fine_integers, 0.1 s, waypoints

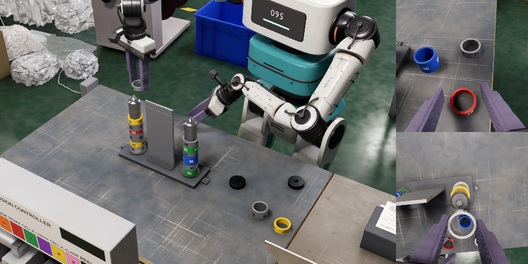R 517 -234 261, -1 0 -100, -4 -100 0, 46. L 329 -201 35, 34 -62 -71, -88 -48 0, 62. Base. Camera 1425 889 1187, -57 -54 -62, -69 72 1
51675,-23418,26141,-31384,668,130,4550,32851,-20149,3536,22298,-13195,9234,6235,0,0,0

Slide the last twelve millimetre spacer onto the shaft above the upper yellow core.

54739,-22607,25064,-31440,308,-110,4062,32873,-20145,3584,22367,-13089,9252,6235,0,7,0
